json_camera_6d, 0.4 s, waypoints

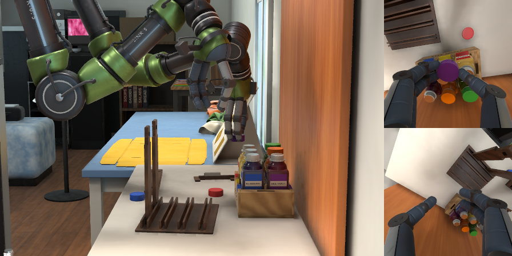R 42 -53 1273, 1 99 16, -63 -12 77, 41, tips 0 -30 145, 12 28 147, -12 29 146. L 113 15 1530, -5 100 6, 35 -4 94, 29, tips 0 25 144, 12 -22 146, -12 -21 146. Base. Camera 425, 0 -99 -15
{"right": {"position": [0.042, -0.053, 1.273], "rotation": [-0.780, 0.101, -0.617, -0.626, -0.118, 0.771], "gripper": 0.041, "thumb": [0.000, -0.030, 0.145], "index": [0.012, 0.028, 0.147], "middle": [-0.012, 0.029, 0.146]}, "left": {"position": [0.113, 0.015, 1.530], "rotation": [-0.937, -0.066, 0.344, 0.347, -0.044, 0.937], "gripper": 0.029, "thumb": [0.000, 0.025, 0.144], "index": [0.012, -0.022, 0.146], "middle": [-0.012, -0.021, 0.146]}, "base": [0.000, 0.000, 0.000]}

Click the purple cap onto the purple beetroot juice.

{"right": {"position": [0.042, -0.053, 1.273], "rotation": [-0.780, 0.101, -0.618, -0.626, -0.118, 0.771], "gripper": 0.041, "thumb": [0.000, -0.029, 0.145], "index": [0.012, 0.028, 0.147], "middle": [-0.012, 0.028, 0.146]}, "left": {"position": [0.194, 0.021, 1.445], "rotation": [-0.867, -0.063, 0.495, 0.496, -0.215, 0.842], "gripper": 0.015, "thumb": [0.000, 0.006, 0.137], "index": [0.012, -0.006, 0.141], "middle": [-0.012, -0.005, 0.141]}, "base": [0.000, 0.000, 0.000]}
